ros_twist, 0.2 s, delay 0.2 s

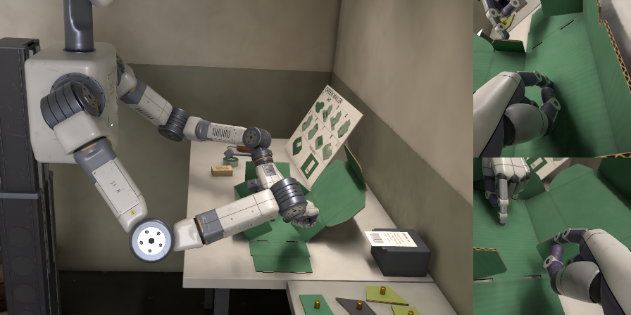R 606 -136 57, -1 28 -96, 56 80 23, 0, tips 32 78 94, 29 110 121, 5 40 64, -10 38 59, -22 38 54. L 572 89 8, 10 -4 -99, -30 95 -7, 0, tips 32 -78 94, 28 -110 121, 5 -40 64, -10 -38 59, -22 -38 55. Base. Camera 348 -1442 745, 7 93 -35, 100 -6 5

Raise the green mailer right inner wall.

right_twist: {linear: {x: -0.001, y: -0.009, z: 0.023}, angular: {x: 0.00, y: 0.00, z: 0.00}}
right_gripper: {position: 0.000}
right_thumb: {thumb_x: 0.000, thumb_y: 0.000, thumb_z: 0.000}
right_index: {index_x: 0.000, index_y: 0.000, index_z: 0.000}
right_middle: {middle_x: 0.000, middle_y: 0.000, middle_z: 0.000}
right_ring: {ring_x: 0.000, ring_y: 0.000, ring_z: 0.000}
right_little: {little_x: 0.000, little_y: 0.000, little_z: 0.000}
left_twist: {linear: {x: 0.000, y: 0.000, z: 0.000}, angular: {x: 0.00, y: 0.00, z: 0.00}}
left_gripper: {position: 0.000}
left_thumb: {thumb_x: 0.000, thumb_y: 0.000, thumb_z: 0.000}
left_index: {index_x: 0.000, index_y: 0.000, index_z: 0.000}
left_middle: {middle_x: 0.000, middle_y: 0.000, middle_z: 0.000}
left_ring: {ring_x: 0.000, ring_y: 0.000, ring_z: 0.000}
left_little: {little_x: 0.000, little_y: 0.000, little_z: 0.000}
cmd_vel: {linear: {x: 0.000, y: 0.000}, angular: {z: 0.00}}
